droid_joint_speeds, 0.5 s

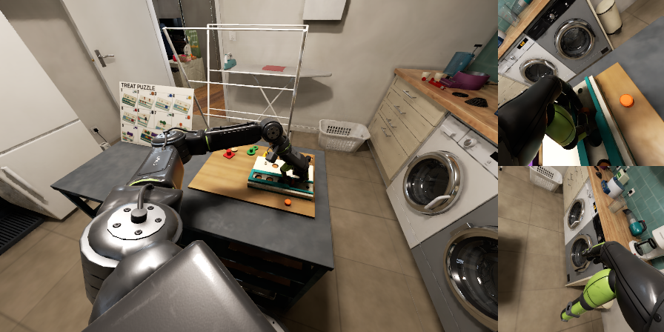R joints 9 129 19 115 -62 64 -145, 386 -306 345, 0 0 -100, 100 0 0, 96, tips 15 -12 123, 21 106 124, 4 106 125, -13 107 122, -28 104 102. L joints 65 61 -65 99 94 -61 -26, 494 240 50, 0 0 -100, -53 85 0, 1, tips 18 -34 106, 18 -55 109, 7 -45 63, -10 -42 56, -22 -42 51. Torso joints 351. Base. Head 45 42. Camera 81 59 507, 53 53 -67, 71 -71 0

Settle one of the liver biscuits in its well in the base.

[0.00, 0.00, 0.00, 0.00, 0.00, 0.00, 0.00, 0.00, 0.000, 0.000, 0.000, 0.000, 0.000, 0.000, 0.000, 0.000, 0.000, 0.000, 0.000, 0.000, 0.000, 0.000, 0.000, -0.01, -0.01, 0.00, -0.01, -0.01, 0.01, 0.00, 0.88, 0.000, 0.023, 0.005, -0.005, -0.036, 0.006, 0.000, -0.001, 0.004, 0.000, 0.002, 0.003, 0.000, 0.001, 0.004, 0.000, 0.000, 0.000, 0.000, 0.00, 0.00]
